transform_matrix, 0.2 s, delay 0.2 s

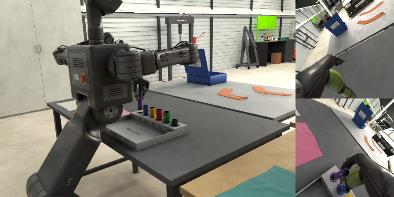R 292 121 125, -1 0 -100, 90 43 -1, 17, tips 15 31 124, 24 61 125, 6 63 125, -10 43 56, -22 42 51. L 412 474 246, 1 0 -100, -97 -24 -1, 96, tips 15 12 123, 21 -106 124, 4 -106 125, -13 -107 122, -28 -104 102. Base. Camera -436 -1012 439, 55 80 -23, 81 -58 -5
right matrix: -0.434 0.901 -0.012 0.292 0.901 0.433 -0.004 0.121 0.002 -0.012 -1.000 0.125; gripper: 0.017; thumb: 0.015 0.031 0.124; index: 0.024 0.061 0.125; middle: 0.006 0.063 0.125; ring: -0.010 0.043 0.056; little: -0.022 0.042 0.051
left matrix: 0.240 -0.971 0.011 0.412 -0.971 -0.240 0.000 0.474 0.002 -0.010 -1.000 0.246; gripper: 0.096; thumb: 0.015 0.012 0.123; index: 0.021 -0.106 0.124; middle: 0.004 -0.106 0.125; ring: -0.013 -0.107 0.122; little: -0.028 -0.104 0.102
base: 0.000 0.000 0.000

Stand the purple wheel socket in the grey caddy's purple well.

right matrix: -0.433 0.901 0.012 0.291 0.901 0.433 -0.015 0.121 -0.019 0.005 -1.000 0.105; gripper: 0.002; thumb: 0.016 0.049 0.118; index: 0.022 0.054 0.122; middle: 0.006 0.053 0.121; little: -0.021 0.041 0.052
left matrix: 0.240 -0.971 0.011 0.413 -0.971 -0.240 0.001 0.473 0.002 -0.010 -1.000 0.246
